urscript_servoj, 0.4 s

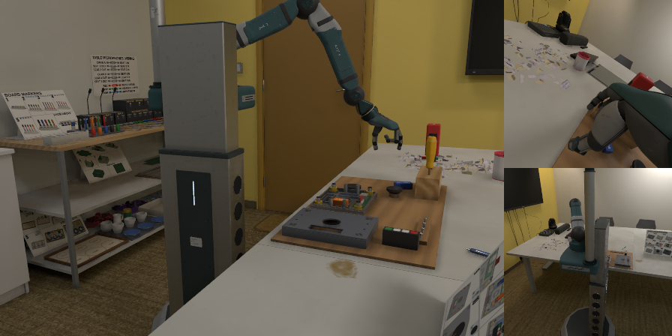R joints 69 54 102 -18 21, 308 -558 134, 24 -3 -97, 9 -99 5, 44, tips 15 6 124, 15 87 125, 6 43 74. Torso joints 737. Base. Camera -1308 -726 416, 89 40 -22, 40 -91 -1
servoj([1.1959, 0.9510, 1.7780, -0.3166, 0.3586])
rq_move(137)
set_thumb([0.015, 0.006, 0.124])
set_index([0.015, 0.087, 0.125])
set_middle([0.006, 0.043, 0.074])
set_torso([0.737])
set_base([0.000, 0.000, 0.0000])

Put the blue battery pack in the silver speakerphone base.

servoj([1.3176, 1.0194, 1.6329, -0.1995, 0.0626])
set_middle([0.006, 0.043, 0.073])
